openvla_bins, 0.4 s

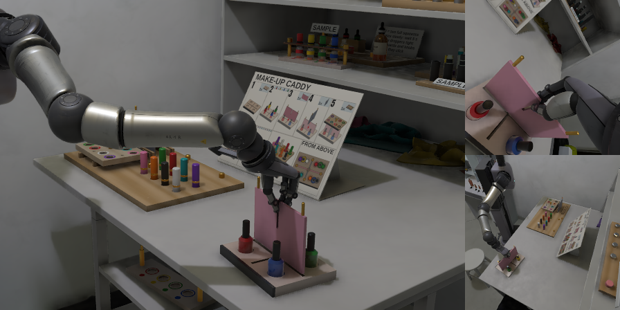R 93 100 1167, 6 95 31, 84 -21 49, 0, tips 14 32 104, 20 45 105, 7 44 105, -8 36 47. Base. Camera 1327, 2 -96 -30

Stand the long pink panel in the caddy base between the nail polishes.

128 133 128 128 122 128 0 128 128 128 128 128 128 128 128 128 128 128 128 128 128 128
